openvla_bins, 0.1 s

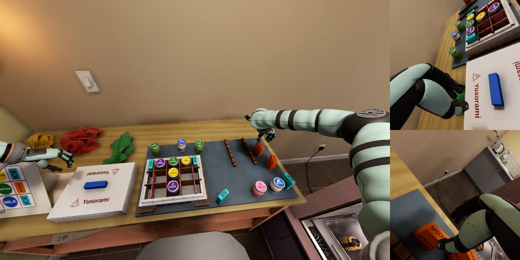R 369 55 703, 0 72 69, 97 -17 18, 40, tips 13 12 105, 18 65 105, 3 65 106. L -495 139 491, -1 73 69, -75 45 -48, 15, tips 13 -25 104, 18 -53 106, 3 -54 105. Base. Camera 646, 1 -72 -69

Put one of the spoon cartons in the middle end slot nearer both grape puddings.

128 132 131 128 128 128 110 128 127 128 128 128 128 128 128 128 128 128 128 128 128 128 48 128 128 128 128 128 128 128 128 128 128 128 128
